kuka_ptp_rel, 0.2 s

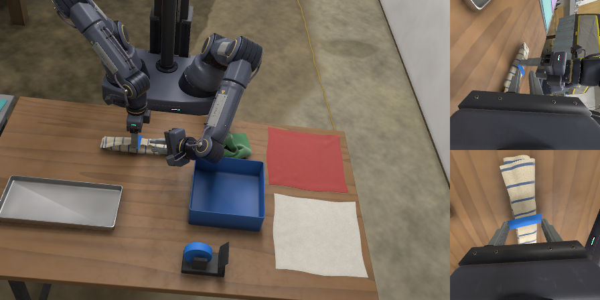R joints -9 37 22 109 -39 54 -34, 401 -53 62, 0 0 -100, -100 0 0, 69. L joints -1 53 2 74 -147 -83 -52, 486 19 115, -43 -76 -48, -48 -26 84, 17. Torso joints 414. Base. Camera 1541 139 1248, -68 7 -73, -3 99 12

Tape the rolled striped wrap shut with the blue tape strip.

R: PTP_REL {A1 -0.03, A2 0.88, A3 -0.59, A4 0.39, A5 -0.82, A6 -1.21, A7 0.56}
